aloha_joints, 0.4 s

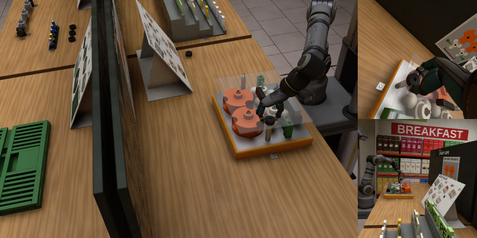R joints -37 8 22 92 -39 73 82, 368 306 139, -3 1 -100, 97 -25 -3, 23, tips 8 21 104, 18 58 105, 3 55 105. Torso joints 394. Base. Camera 756 1114 949, -9 -74 -67, -98 19 -8
[-0.651, 0.145, 0.378, 1.607, -0.678, 1.269, 1.439, 0.28, 0.008, 0.021, 0.104, 0.018, 0.058, 0.105, 0.003, 0.055, 0.105, 0.394, 0.000, 0.000, 0.000]

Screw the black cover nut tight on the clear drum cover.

[-0.833, 0.587, 0.288, 1.001, -0.683, 1.975, 2.164, 0.10, 0.014, 0.035, 0.101, 0.017, 0.052, 0.104, 0.004, 0.050, 0.103, 0.394, 0.000, 0.000, 0.000]
